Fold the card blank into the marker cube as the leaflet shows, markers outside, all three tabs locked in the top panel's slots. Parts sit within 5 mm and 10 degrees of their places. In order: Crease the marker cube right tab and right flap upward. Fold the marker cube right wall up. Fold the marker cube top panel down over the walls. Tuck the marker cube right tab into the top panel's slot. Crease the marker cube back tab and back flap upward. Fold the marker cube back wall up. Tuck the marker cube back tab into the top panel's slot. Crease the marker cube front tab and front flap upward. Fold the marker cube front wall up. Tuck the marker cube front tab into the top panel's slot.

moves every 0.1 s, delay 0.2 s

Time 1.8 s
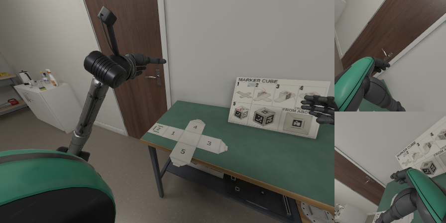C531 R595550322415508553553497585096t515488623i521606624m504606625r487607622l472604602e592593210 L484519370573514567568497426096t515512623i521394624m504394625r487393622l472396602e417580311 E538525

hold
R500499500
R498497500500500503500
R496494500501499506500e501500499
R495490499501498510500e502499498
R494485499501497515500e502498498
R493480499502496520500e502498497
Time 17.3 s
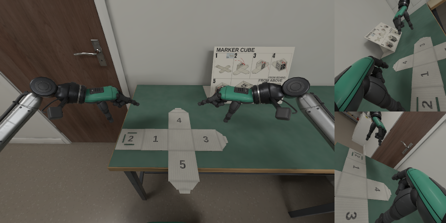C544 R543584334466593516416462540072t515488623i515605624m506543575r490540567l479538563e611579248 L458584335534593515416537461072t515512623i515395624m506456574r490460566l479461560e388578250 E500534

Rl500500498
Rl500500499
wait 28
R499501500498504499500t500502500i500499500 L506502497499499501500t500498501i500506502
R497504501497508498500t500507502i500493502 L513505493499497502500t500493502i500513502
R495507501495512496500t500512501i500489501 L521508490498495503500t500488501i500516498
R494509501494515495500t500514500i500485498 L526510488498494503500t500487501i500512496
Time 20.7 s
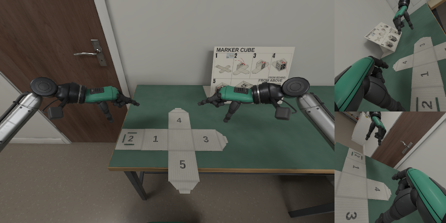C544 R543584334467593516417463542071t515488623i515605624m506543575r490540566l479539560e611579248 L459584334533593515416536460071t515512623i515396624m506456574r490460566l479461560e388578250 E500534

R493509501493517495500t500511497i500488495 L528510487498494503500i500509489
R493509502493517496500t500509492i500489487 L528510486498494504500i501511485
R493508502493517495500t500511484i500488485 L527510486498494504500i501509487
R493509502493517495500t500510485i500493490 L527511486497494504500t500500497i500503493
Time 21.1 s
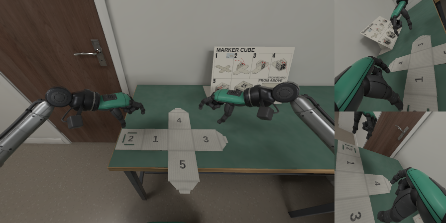C544 R541588335476596513426473561047t515504624i516588623m506543575r490540566l479539560e612578248 L469588330528595515418531453048t515498626i515414620m506456574r490460566l479461560e389579249 E500534

R493509502494517495500t500505491i501497494 L528511487497494504500t500495493i500501498
R493510502493517495500t499500499i500501500 L528511487498494504500t500490486
R494510502493517495500t500506500i501495498m500500498r500500499l500500498 L528510487498494504500t500489484
R493511502493516495500t501502499i500499500m500500499r501500500l500500499 L527511486497494504500t501491493i501503499
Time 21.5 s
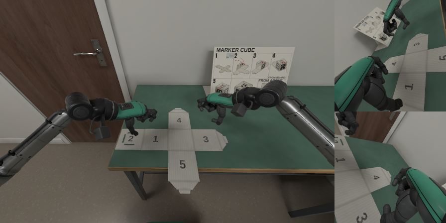C544 R539592335485599508442485580030t516515608i516577609m506543575r490540566l479539560e610578252 L480593324520597513421524444040t515495623i516423608m506456574r490460566l479461560e393582252 E500534

R493511501493516495500t501506498i501495498r500500499 L527512487497494504500t501491503i502511497m500500498r500499498l500499498
R493512502493517495500t501499499i500502500m500500501r500500501l501500501 L527514487498494504500t500500498i500499500m500501500r500499500l500499500
R493514502493517494500 L525517488498495503500t499497497i500503500m500500499r500500499l500500499
R494516502493516494500 L522519490498496503500t500503494i499494502m500500501r500500501l500500501
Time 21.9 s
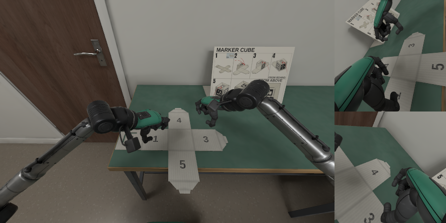C544 R536596336493600500460497592026t516518608i516575608m506543573r490540566l478539559e604581258 L490598319515598511424518437027t516483610i517425607m506456574r490460566l479461559e401588257 E500534

R494520501494514495500 L514522494499497502500
R495524501496511496500 L507523497l500500501
R496525499498507498500 L503520499t500501499
R498522499 L501515500
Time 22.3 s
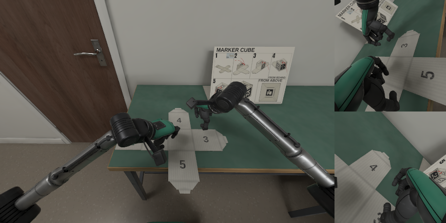C544 R534603337499600491484509598027t517518607i517576608m506543574r490540566l479539560e597584264 L500605314509599509428513431024t516481608i517426607m506456573r490460565l479461559e409593258 E500534

R500513499500500500500
L500502500
hold
hold
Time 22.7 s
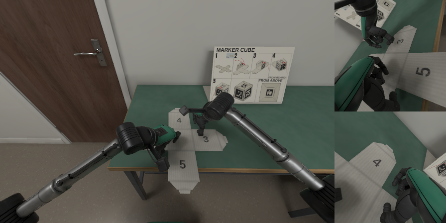C544 R533613336501599488493512599027t517517607i516576608m506543574r490540566l479539560e595587263 L501613314509599509429512431027t516483606i516424608m506456574r490459566l479461560e409595255 E500534

hold
R498507498 L501508500
R496514496 L503515501
R496515495 L503515501
R497510497 L502510501
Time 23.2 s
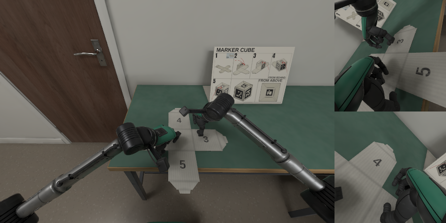C544 R533613336501599488492512599027t517517607i516576608m506543574r490540566l479539560e595587262 L501613314509599509429513431027t516483606i516424608m506456574r490459566l479461560e409595255 E500534

R498505498
hold
hold
Ri500500501
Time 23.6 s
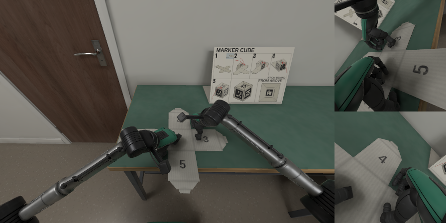C544 R531618335501599488493512599027t517517607i516577607m506543574r490540566l479539560e595588261 L502618315509599509429513431027t516482606i516424608m506456574r490459566l479461560e410596254 E500534

R499501499 L501504501500499500500
R496502496 L504503504
R493502495 L507502507t501500500
R492502501i500499501 L503502511
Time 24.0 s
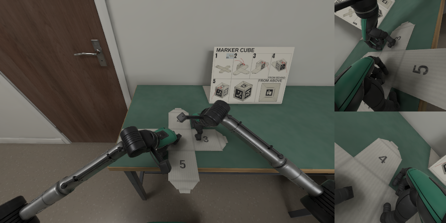C544 R531618335501599488493512599027t517518607i516577607m506543574r490540566l479539560e595589261 L502618315509599509429512431027t516483606i516424608m506456574r490459566l479461560e410596254 E500534

R491502508 L497502514
R489502516 L491502518
R487502520i499502501 L487502523
R486503523 L485502526t498499500
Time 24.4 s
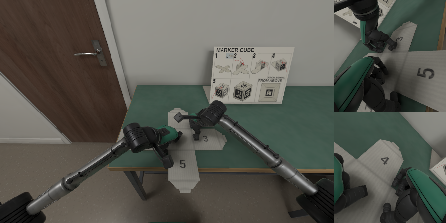C544 R528618335501599489493511599026t517518607i516575607m506543574r490540566l479539560e592589262 L503618318508599508429512430028t518483607i516424608m506456574r490459566l479461560e411596257 E500534

R485502524i499502501 L485502527
R485502524i499503501 L486502526t497499500
R486502523 L487502524t496499500
R488502519i499503501 L488502521
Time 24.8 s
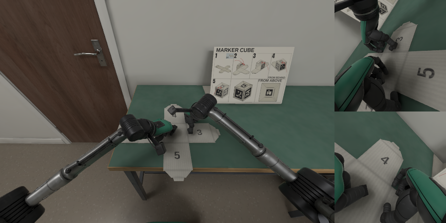C544 R523618345501599488493512599027t517517607i516575607m506543574r490540566l479539560e585589269 L498618328508599508429512430028t518483607i516424608m506456574r490459566l479461560e410593259 E500534

R491502514 L490502516t496499500
R496499510 L493499508
R501495507 L494495501
R503486505 L496486498
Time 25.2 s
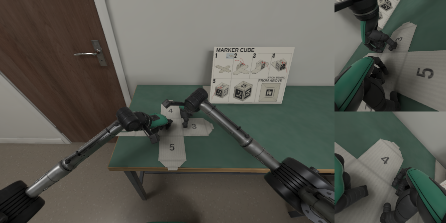C544 R518618352501599488493512599027t517517607i516576607m506543574r490540566l479539560e578587274 L494618335508599508429512430027t517483607i516424608m506456574r490459566l479461560e409591262 E500534

R503479503 L497479497t502500500
R502484501i500499499 L499484498
Ri500498499
hold
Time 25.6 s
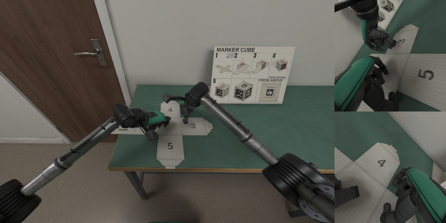C544 R519613354501599488492512599028t517517607i516578608m506543574r490540566l479539560e578585276 L492613335509599509429512430027t514482607i516424608m506456574r490459566l479461560e408590262 E500534

hold
R503500498500495500500 L500499500499501500500
R506500497501491501500 L500499501499501501500
R510500496502487502500 L500500502499502502500
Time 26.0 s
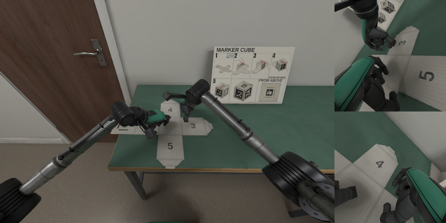C544 R519612354501599488492512599027t517517607i516576607m506543574r490540566l479539560e578585276 L492612335509599509429512430027t516482607i516424608m506456574r490459566l479461560e408590262 E500534

R512501496502483503500 L500501503499502502500
R513501495502482503500 L499501503498502502500
R513500495502482503500 L499501503498502502500
R513501495502482502500 L500500503499502502500
